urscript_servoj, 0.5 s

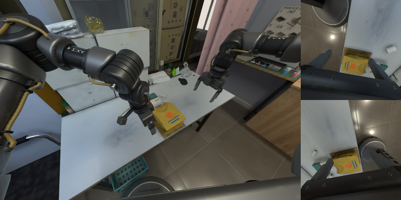R joints 118 43 -122 89 -74 28 20, 547 -367 240, -6 14 -99, -91 -41 0, 110. L joints 111 4 -95 122 -70 7 145, 387 -15 239, 7 -16 -98, 91 42 0, 110. Torso joints 698. Base. Camera 131 -8 645, 70 -7 -71, -9 -100 0
servoj([2.0508, 0.7500, -2.1332, 1.5512, -1.2972, 0.4940, 0.3413]) # right
rq_move(1) # right
servoj([1.9303, 0.0677, -1.6589, 2.1226, -1.2173, 0.1271, 2.5242]) # left
rq_move(0) # left
set_torso([0.698])
set_base([0.000, 0.000, 0.0000])

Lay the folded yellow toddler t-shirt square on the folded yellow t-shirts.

halt
